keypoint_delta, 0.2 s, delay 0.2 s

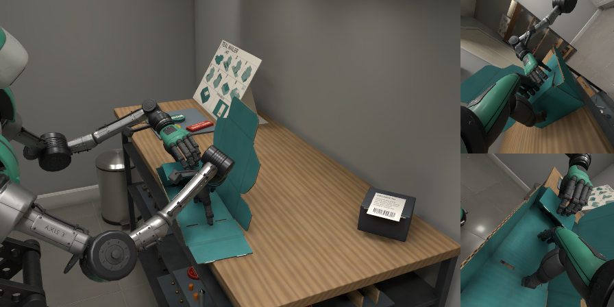R -63 657 1064, 6 100 4, -35 -2 94, 96, tips 17 -9 123, 21 106 124, 6 106 125, -13 107 121, -28 105 102. L -125 607 1214, 46 85 -25, -33 42 84, 48, tips 14 -19 124, 21 -83 126, 4 -81 125, -13 -78 121, -28 -75 109. Base. Camera 1452, 0 42 91, 100 -1 0

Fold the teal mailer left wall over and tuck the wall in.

R501511503500498493500503493t500501501i500500500m498503500r500500500l500499500 L469517500556472500555445504t501507501i500504500m500500500r500497500l500492500 B500500500
